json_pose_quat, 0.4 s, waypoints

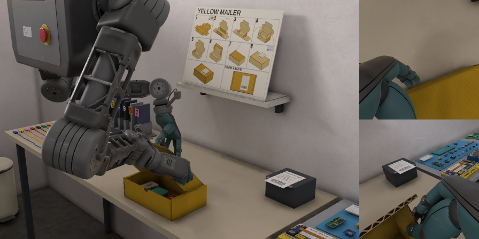R 275 -99 887, 54 38 -76, 57 -82 0, 0, tips 23 40 123, 25 57 127, 6 50 124, -10 43 55. L 349 65 899, -64 -37 -67, -71 -4 70, 96, tips 15 12 123, 24 -106 124, 7 -106 125, -10 -40 66. Base. Camera -525 -1048 1440, 62 73 -29, 76 -65 -1
{"right": {"position": [0.275, -0.099, 0.887], "rotation": [0.106, -0.893, -0.282, -0.333], "gripper": 0.000, "thumb": [0.023, 0.040, 0.123], "index": [0.025, 0.057, 0.127], "middle": [0.006, 0.050, 0.124], "ring": [-0.010, 0.043, 0.055]}, "left": {"position": [0.349, 0.065, 0.899], "rotation": [0.381, 0.705, -0.581, -0.142], "gripper": 0.096, "thumb": [0.015, 0.012, 0.123], "index": [0.024, -0.106, 0.124], "middle": [0.007, -0.106, 0.125], "ring": [-0.010, -0.040, 0.066]}, "base": [0.000, 0.000, 0.000]}

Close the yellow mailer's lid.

{"right": {"position": [0.274, -0.097, 0.885], "rotation": [0.113, -0.893, -0.284, -0.330], "thumb": [0.022, 0.055, 0.117], "index": [0.024, 0.051, 0.125], "middle": [0.005, 0.041, 0.118], "ring": [-0.010, 0.042, 0.056]}, "left": {"position": [0.340, 0.009, 0.887], "rotation": [0.383, 0.706, -0.580, -0.139], "ring": [-0.010, -0.040, 0.065]}}
